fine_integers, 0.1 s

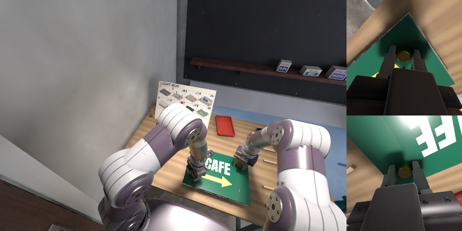R 465 -208 78, -1 -1 -100, 33 94 -1, 34. L 335 16 77, 0 0 -100, 75 66 0, 34. Base. Camera 21 25 795, 68 23 -70, 32 -95 0
46548,-20817,7781,-5282,-30926,96,3397,33488,1554,7723,13023,28564,-17,3388,0,0,0

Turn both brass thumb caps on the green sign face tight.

46560,-20860,7883,-4989,-30971,88,3397,33450,1556,7763,12736,28696,-23,3388,-10,1,-5
